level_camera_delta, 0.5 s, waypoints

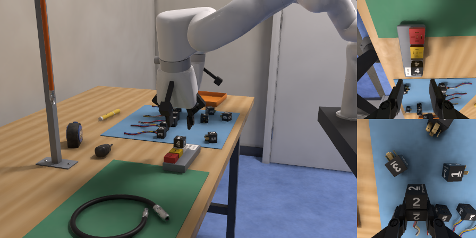R 51 354 1361, -6 100 1, -15 0 -99, 29. L 4 299 954, 7 97 23, -95 0 31, 48. Camera 415, 0 30 95, 100 0 0

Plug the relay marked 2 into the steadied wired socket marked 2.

R500536500500499500471 L500500500500500500500
